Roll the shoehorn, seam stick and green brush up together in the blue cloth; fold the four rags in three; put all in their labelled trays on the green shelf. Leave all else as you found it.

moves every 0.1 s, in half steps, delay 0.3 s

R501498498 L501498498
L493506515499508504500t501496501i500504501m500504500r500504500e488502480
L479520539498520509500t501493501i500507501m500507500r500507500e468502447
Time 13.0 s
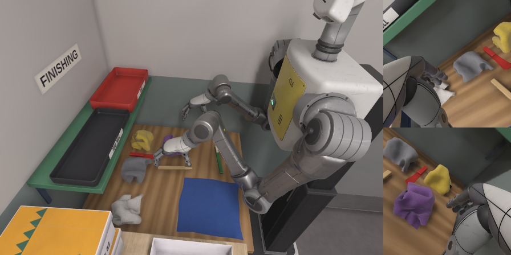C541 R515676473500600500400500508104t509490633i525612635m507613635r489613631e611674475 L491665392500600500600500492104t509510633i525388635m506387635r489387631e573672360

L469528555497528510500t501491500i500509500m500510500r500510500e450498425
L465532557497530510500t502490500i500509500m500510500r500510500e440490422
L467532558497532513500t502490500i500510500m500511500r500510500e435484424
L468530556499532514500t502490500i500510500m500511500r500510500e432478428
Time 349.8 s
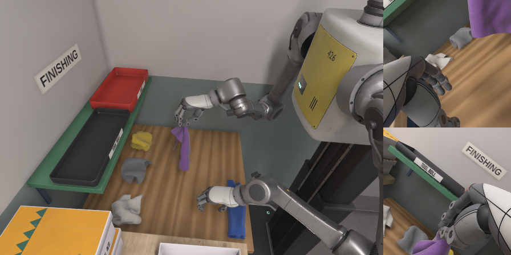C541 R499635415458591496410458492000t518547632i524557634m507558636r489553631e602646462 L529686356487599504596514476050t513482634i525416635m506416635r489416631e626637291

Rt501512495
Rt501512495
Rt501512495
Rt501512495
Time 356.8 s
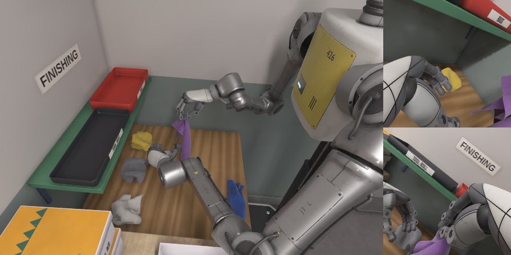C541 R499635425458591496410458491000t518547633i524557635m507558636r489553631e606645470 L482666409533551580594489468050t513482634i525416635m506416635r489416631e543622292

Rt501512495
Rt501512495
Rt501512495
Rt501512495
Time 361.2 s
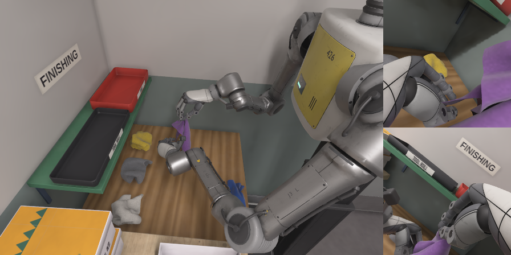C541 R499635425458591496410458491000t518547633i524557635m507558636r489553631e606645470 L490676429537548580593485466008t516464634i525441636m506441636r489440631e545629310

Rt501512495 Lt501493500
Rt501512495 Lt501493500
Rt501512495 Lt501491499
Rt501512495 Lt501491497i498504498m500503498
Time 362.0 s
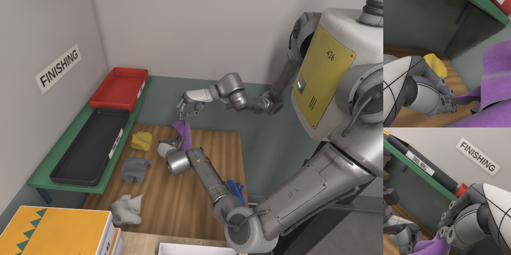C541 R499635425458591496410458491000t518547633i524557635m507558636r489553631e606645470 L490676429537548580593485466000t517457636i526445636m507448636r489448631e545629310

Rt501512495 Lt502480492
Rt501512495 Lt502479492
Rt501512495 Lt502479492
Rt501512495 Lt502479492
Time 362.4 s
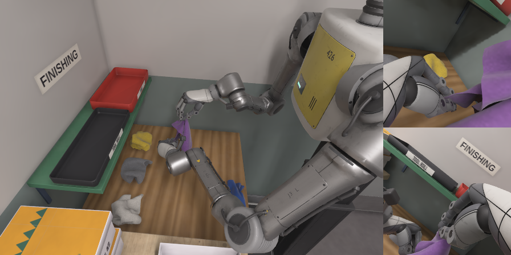C541 R499635425458591496410458491000t518547633i524557635m507558636r489553631e606645470 L490676429537548580593485466000t517455635i527447635m506449636r489448631e545629310

Rt501512495 Lt502479492
Rt501512495 Lt502479492
Rt501512495 Lt502479492
Rt501512495 Lt502479492
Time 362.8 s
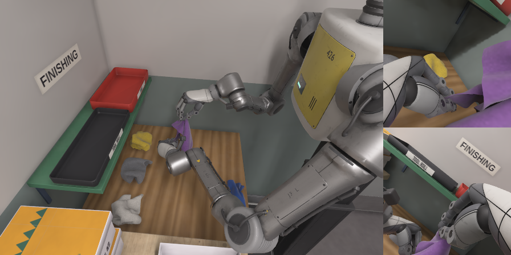C541 R499635425458591496410458491000t518547633i524557635m507558636r489553631e606645470 L490676429537548580593485466000t517456635i526447635m506449636r489448631e545629310

Rt501512495 Lt502479492
Rt501512495 Lt502479492
Rt501512495 Lt502479492
Rt501512495 Lt502479492
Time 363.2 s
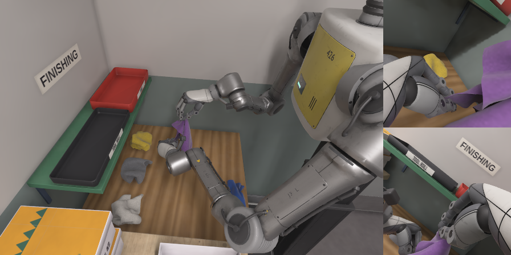C541 R499635425458591496410458491000t518547633i524557635m507558636r489553631e606645470 L490676429537548580593485466000t517456635i526447635m506449636r489448631e545629310

Rt501512495 Lt502479492
Rt501512495 Lt502479492
Rt501512495 Lt502479492
Rt501512495 Lt502479492
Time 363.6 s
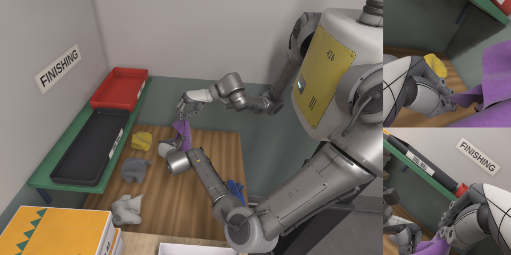C541 R499635425458591496410458491000t518547633i524557635m507558636r489553631e606645470 L490676429537548580593485466000t517456635i526447635m506449636r489448631e545629310

Rt501512495 Lt502479492
Rt501512495 Lt502479492
Rt501512495 Lt502479492
Rt501512495 Lt502479492
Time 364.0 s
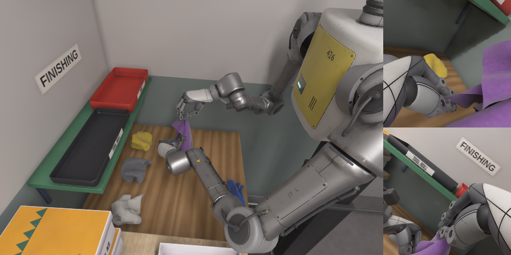C541 R499635425458591496410458491000t518547633i524557635m507558636r489553631e606645470 L490676429537548580593485466000t517456635i526447635m506449636r489448631e545629310

Rt501512495 Lt502479492
Rt501512495 Lt502479492
Rt501512495 Lt502479492
Rt501512495 Lt502479492
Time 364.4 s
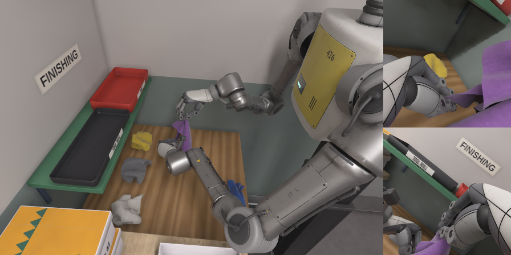C541 R499635425458591496410458491000t518547633i524557635m507558636r489553631e606645470 L490676429537548580593485466000t517456635i526447635m506449636r489448631e545629310

Rt501512495 Lt502479492
Rt501512495 Lt502479492
Rt501512495 L504492482496496502500t502479492
R503500500500500497500t501512495 L504486462491492505500t502479492
R503500500t501512495 L506484451489490507500t502479492
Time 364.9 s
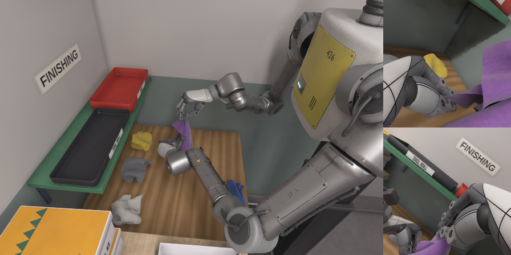C541 R499635425458591496410458491000t518547633i524557635m507558636r489553631e606645470 L490676429537548580593485466000t517456635i526447635m506449636r489448631e545629310

R501500498500500497500t501512495 L506482451488490509500t502479492e535512469
R501502498501500496500t501512495 L504482452488490509500t502479492e532510472
R501502498501500496500t501512495 L505480455489490507500t502479492
R501502498501500496500t501512495 L506480457489490507500t502479492
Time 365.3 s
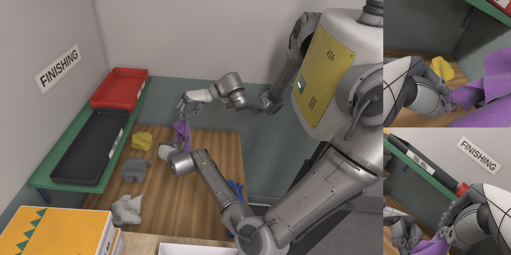C541 R499635425459591496409459491000t518547633i524557635m507558636r489553631e606645470 L490674423532553579595486471000t517456635i526447635m506449636r489448631e551633306

Rt501512495 L507478459488490509500t502479492
R502500501500500497500t501512495 L508476461487494510500t502479492
R502502501501500496500t501512495 L508474461484496513500t502479492
R503502500501500496500t501512495e487498507 L510474462483496515500t502479492
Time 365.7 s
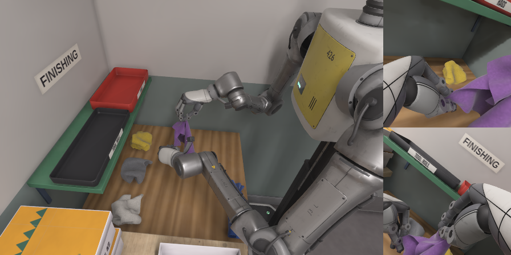C541 R499636425462593496408462491000t518547633i524557635m507558636r489553631e604645470 L490670412522562575597490480000t517456635i527447635m506449636r489448631e559635300

R501502498t501512495 L510472462483496515500t502479492
R503502500500500497500t501512495 L511472463484496513500t502479492
R503502500501500496500t501512495 L511470463483496515500t502479492
R503502500501500496500t501511496 L513470467482496514500t502479492
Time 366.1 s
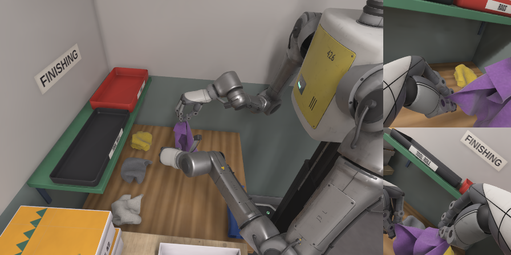C541 R499637425465593497407464491000t518547633i524557635m507558636r489553631e602644471 L491665403513572568599497485000t517455635i527447635m506449636r489448631e564636296

R503504500501500496500t501512496 L514470470482496514500t502479492
R503504500t501512496 L513470474483496515500t502479492
R503504500500500497500t501512495 L511470476483496515500t502479492e497492488
R503504500501500496500t501512495i499492497m499493497 L512468479482498514500t502479492e491492488
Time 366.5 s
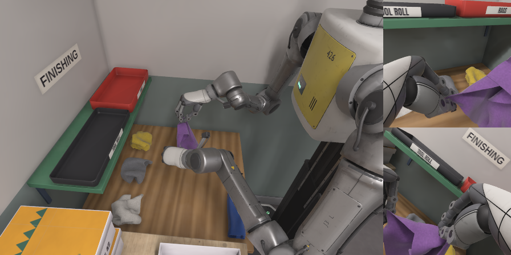C541 R499638425467594497406467491000t518547633i524557635m507558636r489553631e601644471 L493660395503581559599506488000t517455635i527447635m506449636r489448631e568636292

R503506500501502496500t501512495r500499500 L512468481482500514500t502479492e489492494
R503506500500502497500t501511496 L512470484480500512500t502479492e488494499
R504506501500504497500t501511496 L511470486480500512500t502479492e486494499
R504506501501504496500t501512496 L511468489480500515500t502480492e484496500
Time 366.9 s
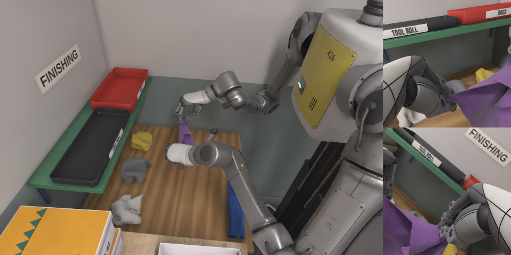C541 R500639425470595497405470491000t518548633i525558635m506558636r489553631e600644471 L495654390492587548598515489000t517455635i527447635m506449636r489448631e568635289

R504508501t501512495 L511468489480498515500t502480492
R503508500500502497500t501512495i498491497 L513468490482498514500t502480492
R503508500500502497500t501512495 L512468494483500512500t502480492
Rt501512495 L508478496487500507500t502480492
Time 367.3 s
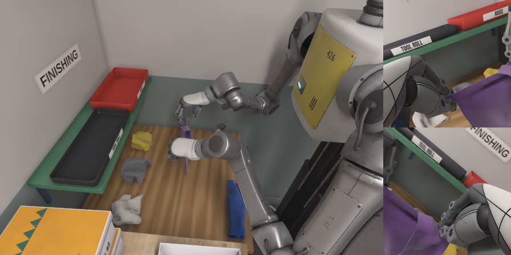C541 R500641425472596498404472493000t518548633i525557635m506558636r489552631e600645469 L496648386483592536596523487000t518455635i527447635m506449636r489448631e567634289

R502502501501500498500t501512495m500492496 L504490498t502480492
Rt501512495 Lt502480492
R503498502t501512495 Lt502480492
Rt501512495 Lt502480492
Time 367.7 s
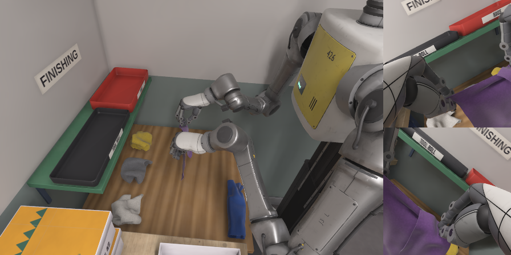C541 R500643424474596498404474494000t518548633i524557635m506558636r489552631e601645469 L498643385476594526595528485000t518455635i527446636m506449636r489448631e564634291

Rt501512495 Lt502480492
Rt501512495 Lt502480492
Rt501512495 Lt502480492
Rt501512495 Lt502480492
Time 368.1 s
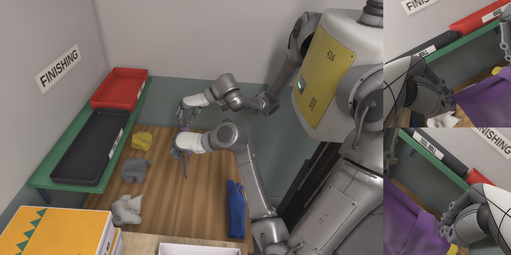C541 R500643424474597498404474494000t518548633i524557635m506558636r489552631e600645469 L498643385476594525595528485000t518455635i527446636m506449636r489448631e564634291

Rt501512495 Lt502480492
R502498501t501512495 Lt502480492
Rt501512495 Lt502480492
Rt501512495 Lt502480492
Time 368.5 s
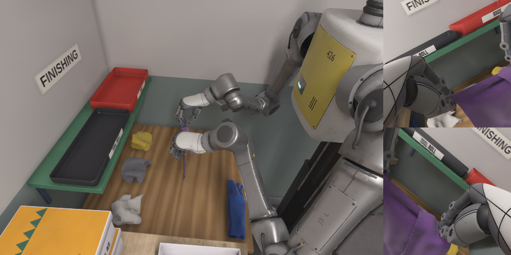C541 R500643425474597498404474494000t518548633i524557635m506558636r489552631e600645469 L498643385476594525595528485000t518455635i527446636m506449636r489448631e564634291

Rt501512495 Lt502480492
Rt501512495 Lt502480492
Rt501512495 Lt502480492
Rt501512495 Lt502480492
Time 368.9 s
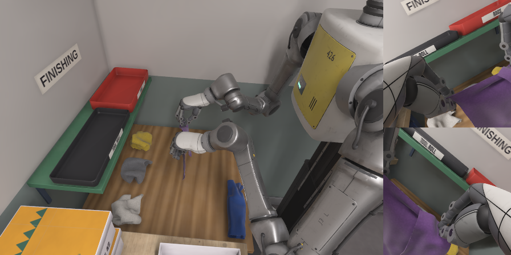C541 R500643424474597498404474494000t518548633i524557635m506558636r489552631e600645469 L498643385476594525595528485000t518455635i527446636m506449636r489448631e564634291

R503502500497500500500t501512495 Lt502480492
R501512493490502500500t501512495 L502496497499500502500t502480492
R500522487484502498500t501512495 L502494494497500500500t502480492
R501528483480502497500t501512495 L502494494497502500500t502480492
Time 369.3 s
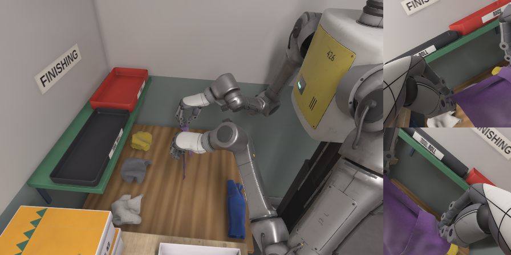C541 R500643424474597498404474494000t518548633i524557635m506558636r489552631e600645469 L498643385476594525595528485000t518455635i527446636m506449636r489448631e564634291

R499528482480502497500t501512495 L501494493497502500500t502480492
R500526480480502497500t501512495 L501492493497500500500t502480492
R500528480480502497500t501512495 L502492494497500500500t502480492
R499528479478502498500t501512495 L504492495494500501500t502480492
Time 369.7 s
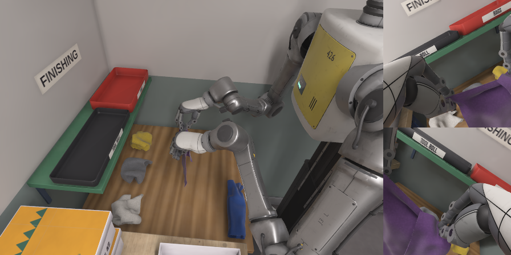C541 R500648421476596487403476498000t518548633i524557635m506558636r489552631e604646467 L498642384476594524595528484000t518455635i527446636m506449636r489448631e563633290

R499528479478502498500t501512495 L502494494t502480492
R502528478477502497500t501512495 L501494496497500500500t502480492
R500528477478502495500t501512495e513500493 L502494494497500500500t502480492
R500532474475502496500t501512495e505498509 L502492494494500501500t502480492
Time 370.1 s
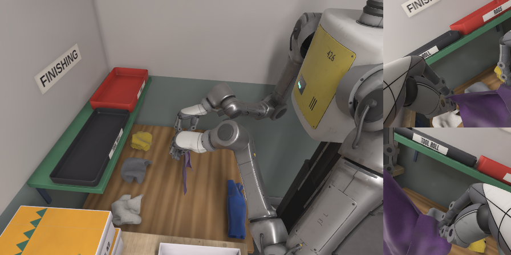C541 R499654416478594473402478503000t518548633i524557635m506558636r489552631e608646464 L498640382476595521595528483000t518455635i527446636m506449636r489448631e562632290

R499534472474502495500t501512495e502498517 L502492494t502480492
R498538470472502493500t501512495e506500505 L501492496497500500500t502480492
R498538468471502495500t501512495e509500489 L501492496497500500500t502480492
R499536469472502496500t501512495e509502489 L502492494496500499500t502480492
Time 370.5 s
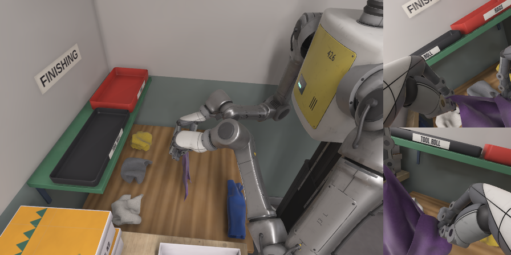C541 R499660410481589458402483508000t518548633i524557635m506558636r489552631e611646463 L497640381475595518594528482000t518455635i527447636m506449636r489448631e561632290

R500532474474502495500t501512495e503500502 L503492492494500501500t502480492
R499526482472502493500t501512495e500498510 L502492494t502480492
R500518490474502495500t501511496i499493497m500494497r500501501e500498510 L501492496497500500500t502480492
Rt499500499i500502499m501503498r500510502e501500506 Lt502480492
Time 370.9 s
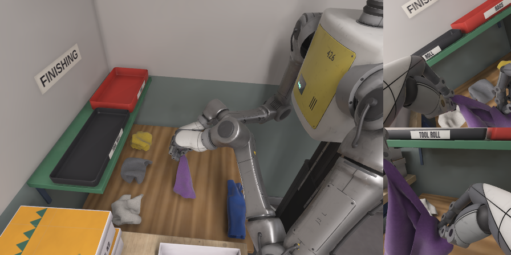C541 R498667403484579441401489512000t518548633i524557635m506558636r489552631e612647462 L497639380476596516595527482000t518455635i527446636m506449636r489448631e560631289

Rt497482501i501514500m501514499r500522501 Lt502480492
Rt495473502i502522501m500518500r500525500 Lt502480492
Rt495472501i500523500m500518499r500516499 Lt502480492
Rt498486500i499517500m500511500r500510499 Lt502480492
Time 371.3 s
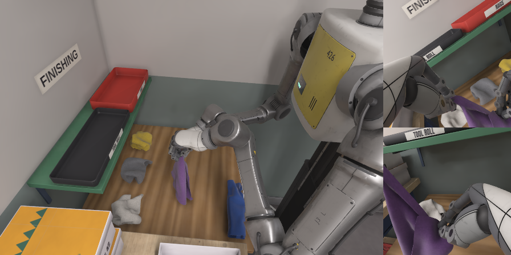C541 R498670400486570430401494514000t518548633i525558635m506559636r489555632e612646464 L497638379475596514594527481000t518455635i527446636m506449636r489448631e559630289

Rt499496500i499505500 Lt502480492
Ri500499500 Lt502480492
R502498504t500501500 Lt502480492
R504498518i500498500 Lt502480492
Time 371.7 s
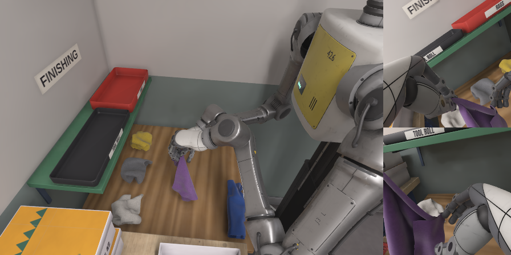C541 R498670400486571431401494514047t513519634i525584635m507581635r489580631e612646464 L497638379475596514594527481000t518455635i527446636m506449636r489448631e558630289

R507498536 Lt502480492
R512498556 Lt502480492
R514496562 Lt502480492
R512496556 Lt502480492
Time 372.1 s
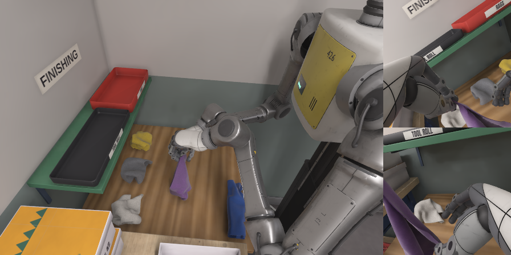C541 R498670403486571431401494514045t514520634i525582635m507582636r489582631e613646465 L497638378476596514594527481000t518455635i527446636m506449636r489448631e559630289

R507496539 Lt502480492
R504496518 Lt502480492
Lt502480492
Lt502480492
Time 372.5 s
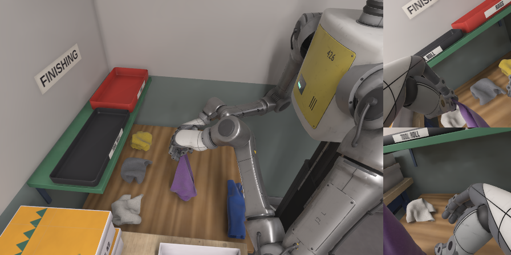C541 R501670413486571431401494514045t514520634i525581635m507582636r489582631e616643475 L497638379476596514594527481000t518455635i527446636m506449636r489448631e559630289

Lt502480492
R504502511 Lt502480492
Lt502480492
Lt502480492
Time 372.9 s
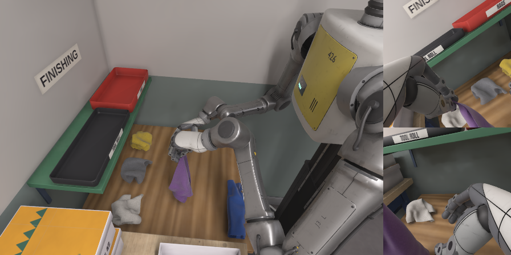C541 R501669414486571431401494514045t514520634i525581635m507582636r489582631e616642477 L497638377476596514595527481000t518455635i527446636m506449636r489448631e558630289

Lt502480492
Lt502480492
Lt502480492
Lt502480492
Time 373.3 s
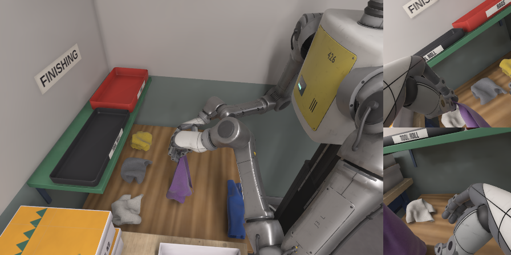C541 R501669414486570430401494514045t514520634i525581635m507582636r489582631e616643477 L497638378476596514595527481000t518455635i527446636m506449636r489448631e558631290

Lt502480492
L505498509t502480492
L504496514t502480492
Lt502480492
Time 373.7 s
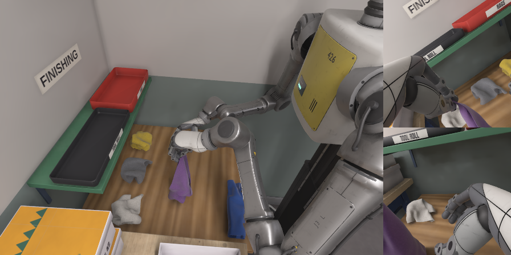C541 R501669414486570430401494514045t514520634i525581635m507582636r489582631e616643477 L497638378476596514595527481000t518455635i527446636m506449636r489448631e558631290

L505498509t502480492
Lt502480492
Lt502480492
Lt502480492
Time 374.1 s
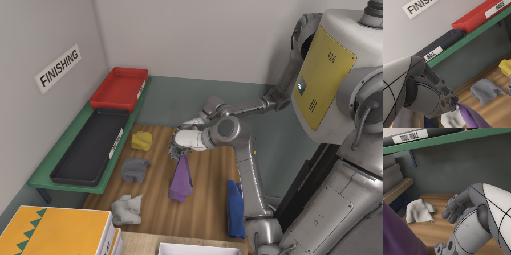C541 R501669414486570430401494514045t514520634i525581635m507582636r489582631e616642477 L497637379476596514595527481000t518455635i527446636m506449636r489448631e558631291

Lt502480492
Lt502480492
Lt502480492
Lt502480492
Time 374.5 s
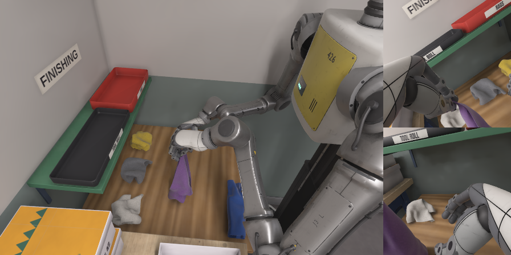C541 R501669414486570430401494514045t514520634i525581635m507582636r489582631e616642477 L497638379476596514595527481000t518455635i527446636m506449636r489448631e558631291

Lt502480492
Lt502480492
Lt502480492
Lt502480492
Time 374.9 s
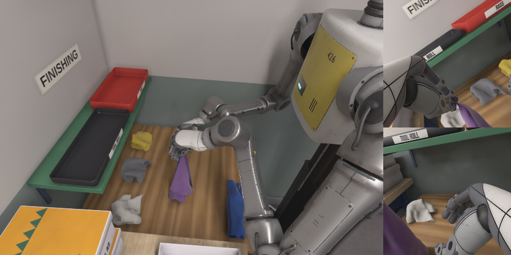C541 R500669414486570430401494514045t514520634i525581635m507582636r489582631e616642477 L497638379476596514595527481000t518455635i527446636m506449636r489448631e558631291

Lt502480492
Lt502480492
Lt502480492
Lt502480492
Lt502480492
